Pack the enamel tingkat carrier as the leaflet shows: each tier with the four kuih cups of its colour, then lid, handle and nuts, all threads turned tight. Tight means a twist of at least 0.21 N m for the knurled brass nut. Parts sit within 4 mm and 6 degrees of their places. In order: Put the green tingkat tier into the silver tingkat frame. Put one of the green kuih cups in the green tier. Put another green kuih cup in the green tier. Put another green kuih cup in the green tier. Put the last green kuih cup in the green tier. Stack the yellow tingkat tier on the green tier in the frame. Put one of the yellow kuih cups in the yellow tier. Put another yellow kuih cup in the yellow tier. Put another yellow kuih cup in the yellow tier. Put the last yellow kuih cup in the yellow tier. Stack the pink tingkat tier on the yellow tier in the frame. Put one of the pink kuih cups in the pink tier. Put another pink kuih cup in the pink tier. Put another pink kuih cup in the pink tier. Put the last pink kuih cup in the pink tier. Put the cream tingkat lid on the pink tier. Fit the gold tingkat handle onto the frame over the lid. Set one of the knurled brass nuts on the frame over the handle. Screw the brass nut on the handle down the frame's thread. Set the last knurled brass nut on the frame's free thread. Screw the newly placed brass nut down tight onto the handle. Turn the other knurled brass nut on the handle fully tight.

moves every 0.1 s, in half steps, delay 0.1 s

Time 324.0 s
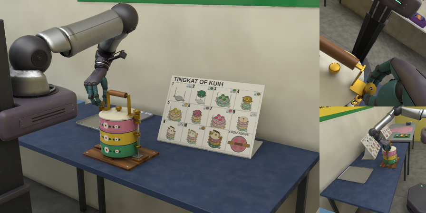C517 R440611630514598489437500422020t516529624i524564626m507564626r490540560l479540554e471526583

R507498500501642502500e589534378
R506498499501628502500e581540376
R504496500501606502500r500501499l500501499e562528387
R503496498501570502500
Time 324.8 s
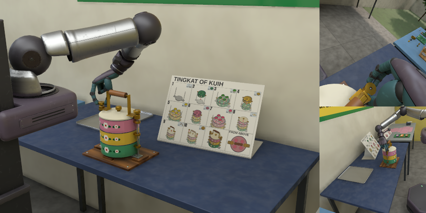C517 R440611630495598482402499521021t516529624i524564626m507565626r490542556l478541551e489531556

hold
R499498498502496499500t500506499i499497499m500497499
R499498498502492499500t500501500i500501500m500499500
R499498498502478499500t500498500i500502500m500502500
R499498498500458500500t500496500i500504500m500504500
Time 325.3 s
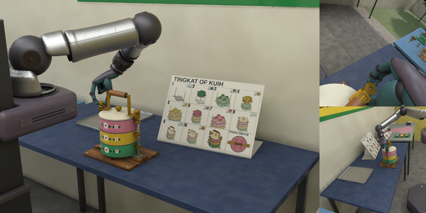C517 R440611630496598483402499519022t516528625i524565626m507565626r490542556l478542551e489531556

R496498498500422500500
R495500499500388500500
R492500498500364500500r500499502l500499501
R493500497499354498500r500499504l500498504
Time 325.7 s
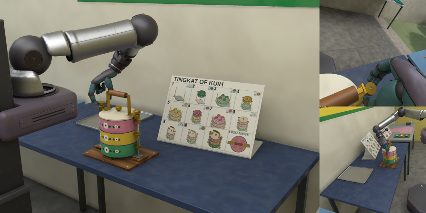C517 R441611630502599483401500484029t516525625i524569626m507569626r490542556l478542551e485533565

R494498494499352498500r501497504l501497504
R496496493499350498500t499500500r500499506l501499505e424470586
R496496493499350498500e421436569
R498496492499352498500r500501503l501500503e419416556
